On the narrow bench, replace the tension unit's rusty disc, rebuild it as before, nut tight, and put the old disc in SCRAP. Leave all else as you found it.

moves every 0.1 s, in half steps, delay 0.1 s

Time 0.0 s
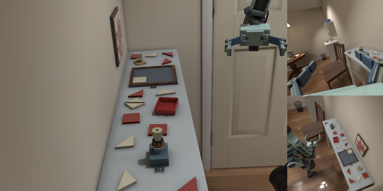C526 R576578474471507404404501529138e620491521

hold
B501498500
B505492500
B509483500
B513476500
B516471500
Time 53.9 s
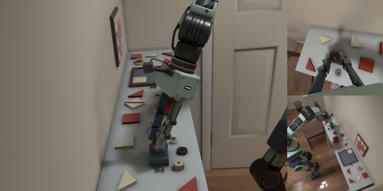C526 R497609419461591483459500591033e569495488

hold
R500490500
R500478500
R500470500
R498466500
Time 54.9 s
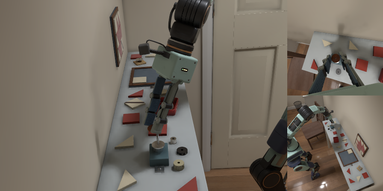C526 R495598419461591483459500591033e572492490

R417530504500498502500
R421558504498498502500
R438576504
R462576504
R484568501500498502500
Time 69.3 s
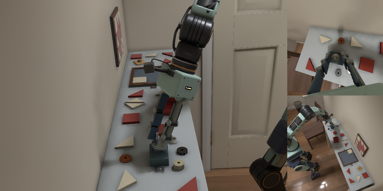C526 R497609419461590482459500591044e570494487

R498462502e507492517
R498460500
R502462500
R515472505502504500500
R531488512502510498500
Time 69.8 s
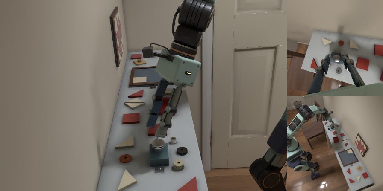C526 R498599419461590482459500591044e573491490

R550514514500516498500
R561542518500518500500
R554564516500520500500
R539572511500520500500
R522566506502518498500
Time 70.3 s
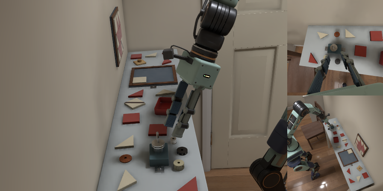C526 R510605423459590488473500596044e579484483

R511548502502514498500e481520475
R502524502
R500508502500502500500
hold
hold
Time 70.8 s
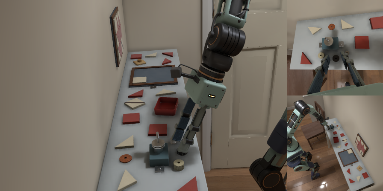C526 R513616424458590493482500598044e576487477

hold
R500512500
R500522500
R500524500
R500516500
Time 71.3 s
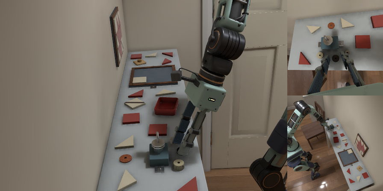C526 R513619424458590493482500598044e575488476

R500508500
hold
hold
R500500500500500500481
hold
hold
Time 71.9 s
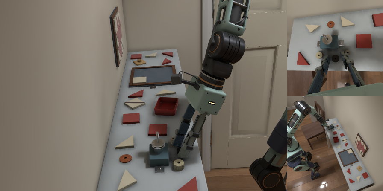C526 R513620424458590493482500598042e574490475

hold
hold
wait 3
R500490500
R500478500
R498456500500494500500
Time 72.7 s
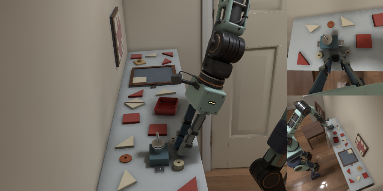C526 R513620424458590492482500598027e575489475

R491436498500486500500
R478422494500482500500
R465418491500480500500
R450432486500480500500
R441452481500482500500
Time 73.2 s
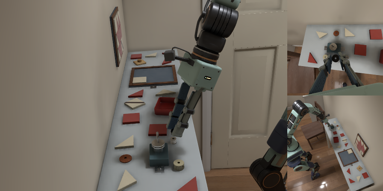C526 R509602423459591488471500596027e580483484

R447480482498484500500
R463502487498488502500
R480512494
R493512495
hold
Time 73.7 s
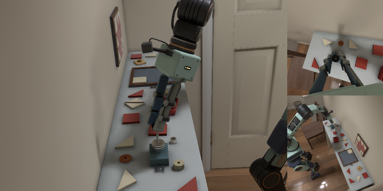C526 R497597419461591483459500591027e574490489

hold
R500500502
hold
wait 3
R500504500
R500508500
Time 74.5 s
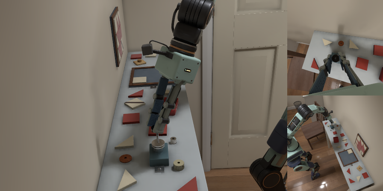C526 R497598419461590482459500591027e574490489

R500508500
R500506500
R500504500
R500504498
hold
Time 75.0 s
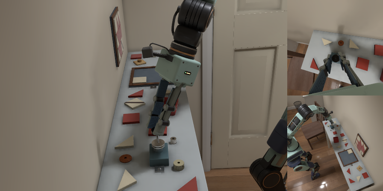C526 R497600419461590483459500591027e573491488

hold
hold
R500510500e493508505
R500522500e490512502
R500528502
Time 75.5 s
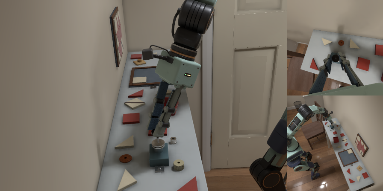C526 R497602419461590483459500591027e572491488

R502526500
R502520500
R500516500
R500508500
hold
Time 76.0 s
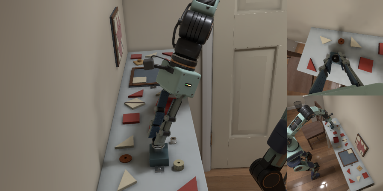C526 R497608419461590482459500591027e570494487

hold
R500500502500500500517
hold
hold
hold
hold
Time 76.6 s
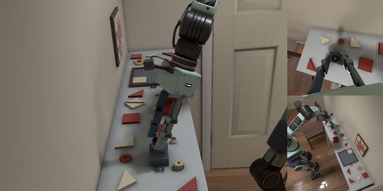C526 R497608419461590482459500591044e570494487

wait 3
R500486500
R500470500
R500456500
R500452500
R509464515
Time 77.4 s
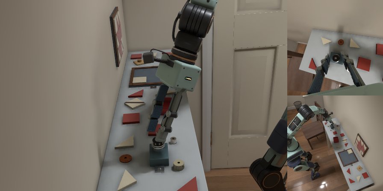C526 R498602419461590482459500591044e572491488

R518484531
R533508551500498500500
R541532563
R540556559500498498500
R531568545
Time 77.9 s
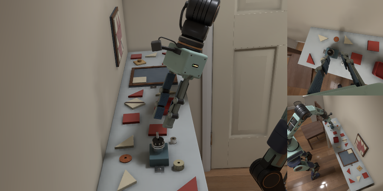C526 R504600429460590482459500591044e579485494

R518564527
R508548511
R503526504
hold
R500500500
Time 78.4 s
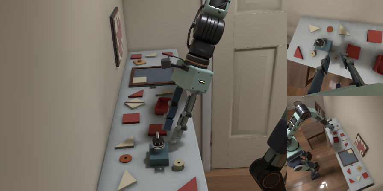C526 R508614436461590482458500591044e577487492

hold
R500500498
hold
hold
hold
R500514500500498500490
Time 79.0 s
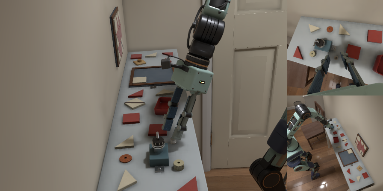C526 R508614436461590482458500591044e577487492

R500528500e484514493
R500530500e486516491
R500522500
R502512500
hold
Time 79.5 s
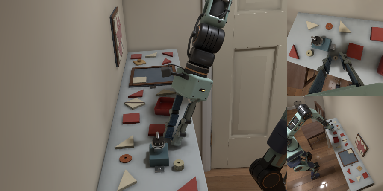C526 R508620436461590482457500590034e574490490

hold
hold
R500500500500502500479
hold
hold
hold
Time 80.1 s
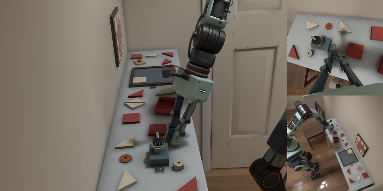C526 R508620436461590482458500591017e574490489

hold
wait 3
R498490500
R498476500
R497452496
R494432491
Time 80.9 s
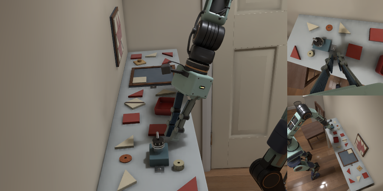C526 R508617436461590482458500591016e575488490

R485420476
R474420462500502500500
R463434448
R459454439
R467484446
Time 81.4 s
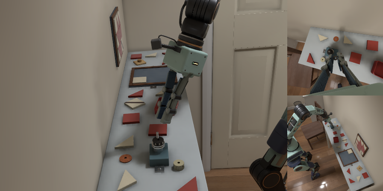C526 R502597426461591482459500591016e579485494

R476504462
R486512480
R495512495
hold
hold
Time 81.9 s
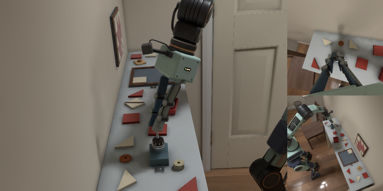C526 R498598419461590482459500591016e574490489

hold
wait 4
R500504500
R500508500
R500508500
R500506500
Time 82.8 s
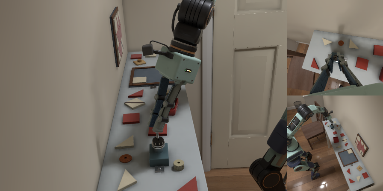C526 R498599419461590482459500591016e574490489

R500506500
hold
R500502500
hold
hold
R500512498
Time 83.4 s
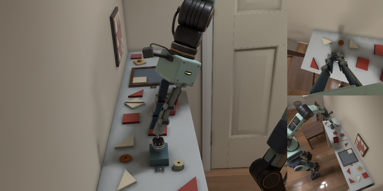C526 R498600419461590482459500591016e573491489

R500524500
R500526500
R500520500
R502512500
hold
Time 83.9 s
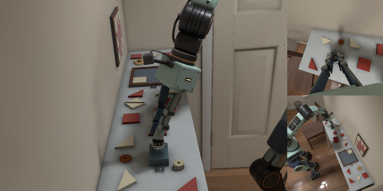C526 R498605419461590482459500591016e572492487

hold
R500500500500500500518
hold
hold
hold
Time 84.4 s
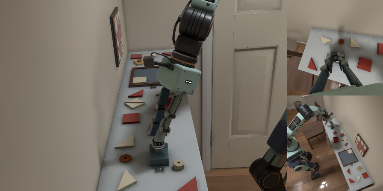C526 R498606419461590482459500591025e572492487

hold
hold
R500488500
R500476500
R500466500
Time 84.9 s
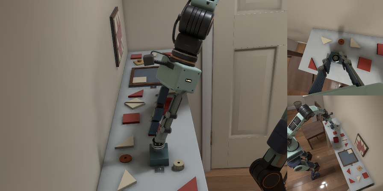C526 R498604419461590482459500591034e572492487

R502464498500502498510
R510472490500510490500
R522484479502516481500
R531502471504520477500
R536516468503524475500
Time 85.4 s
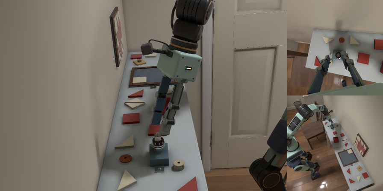C526 R501597416468594486467503594044e573491487

R535530473503526475500
R530538476505526475500
R522544479507526474500
R517550482507524476500
R508550490508522478500
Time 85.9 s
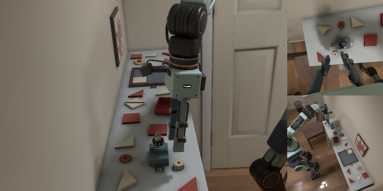C526 R509606409489599495492504600044e566499477

R503542493507520482500
R502524498504512491500
R502508500
hold
hold
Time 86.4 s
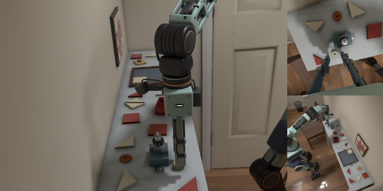C526 R510614408499600500503500600044e561509470

hold
R496514501e491514504
R494530501
R494532501
R500524500
R500512500
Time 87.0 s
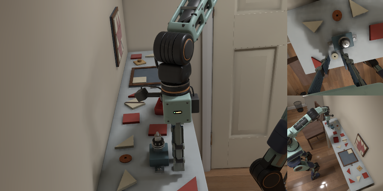C526 R509619408499600500503500600044e560512471

hold
hold
R500500500500500500460
R500500500500500500460
R500500500500500500460
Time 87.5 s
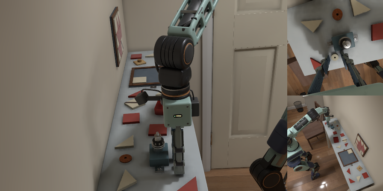C526 R509620408499600500503500600043e559513470

R500500500500500500465
hold
hold
hold
hold
R500490500
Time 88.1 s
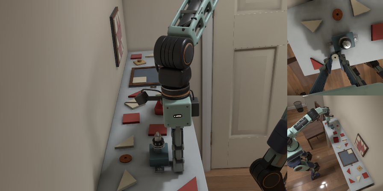C526 R509620408499600500503500600024e559513470

R500476500
R498454502500492500500
R495436505500482500500
R486422513500474498500
R476418521500472498500
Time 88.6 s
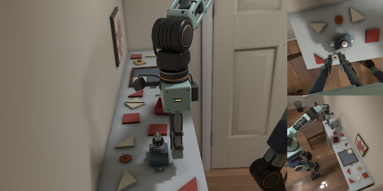C526 R508609409499600500494500600024e561509472

R460432535500474500500
R455452540500476500500
R458480535500480500500
R470504524500486500500
R484514513502492502500
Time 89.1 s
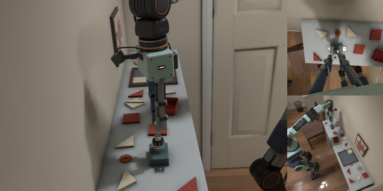C526 R499596418500600499472501596024e561507477

R495512505
R500506500
hold
hold
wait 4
R500504500
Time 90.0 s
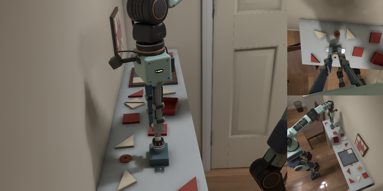C526 R497598419499600500470500595024e561509477

R502508500
R502508500
R500506500
R500506500
R500506500
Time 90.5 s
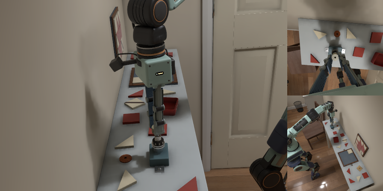C526 R498599419499600500470500595024e560509477

hold
hold
hold
R500504500
R500508500
hold
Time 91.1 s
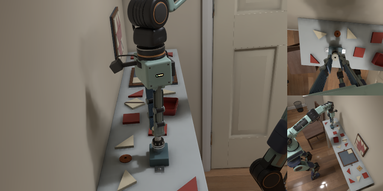C526 R498601419500600500470500595024e560510477

hold
R500504500500544500500
R500502500500588500500
R500502500500604500500e508488488
R500502500500606500500
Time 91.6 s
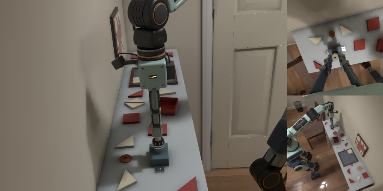C526 R498601419499600500511500599024e561508476

R500502500500606498500
R500502500500608498500
R498502500500606500500
R498502500500604500500
R498502500500604500500
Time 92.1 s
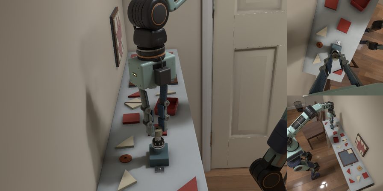C526 R498601419500600500589500545024e564505471

R498502500500606500500
R498504500500606500500
R498504500500604500500e507494484
R498504500502606500500
R496504501500606500500
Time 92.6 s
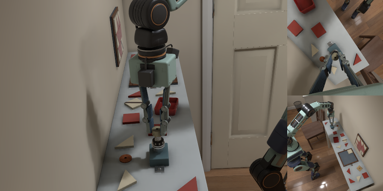C526 R498601419499600500586501450024e567502466

R496504501500606500500
R496504503500606500500
R496504503500606500500
R495504503500606500500
R495504503500604500500
